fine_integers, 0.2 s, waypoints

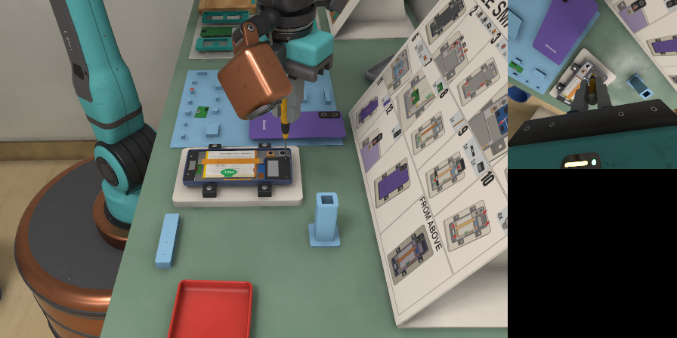R 500 -164 976, 0 0 -100, 96 -27 0, 15. Camera 679 -702 1364, -30 69 -66, 93 37 -3
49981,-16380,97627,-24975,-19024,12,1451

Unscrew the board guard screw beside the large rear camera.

49948,-16416,97322,-17348,-26257,-11,0
